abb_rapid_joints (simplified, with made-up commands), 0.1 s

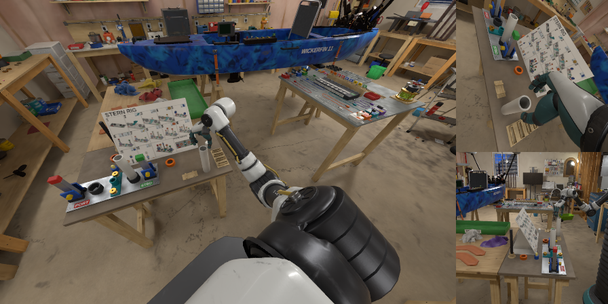R joints 25 27 109 42 -95 -11, 510 -300 1059, 0 0 -100, 90 43 0, 57, tips 15 11 125, 23 83 126, 6 83 125, -10 40 66, -21 39 59. Torso joints 444. Base. Head -41 47. Camera 52 -57 1546, 51 -45 -73, -66 -75 0
MoveAbsJ [24.9,26.6,109.4,41.6,-95.5,-10.6], v10, fine, tool0;
g_MoveTo 57.0;
Set_thumb [14.9,10.8,124.6];
Set_index [23.4,82.7,125.7];
Set_middle [6.0,83.0,125.3];
Set_ring [-9.8,39.8,66.4];
Set_little [-21.0,39.1,59.1];
Set_torso [443.6];
Set_base [0.0,0.0,0.0];
Set_head [-41.3,46.8];

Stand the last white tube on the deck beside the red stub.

MoveAbsJ [23.6,26.1,108.6,40.6,-93.7,-11.2], v60, fine, tool0;
g_MoveTo 57.3;
Set_thumb [15.0,10.5,124.6];
Set_index [23.3,82.9,125.7];
Set_middle [6.0,83.2,125.4];
Set_little [-21.2,39.1,59.0];
Set_head [-41.1,46.8];
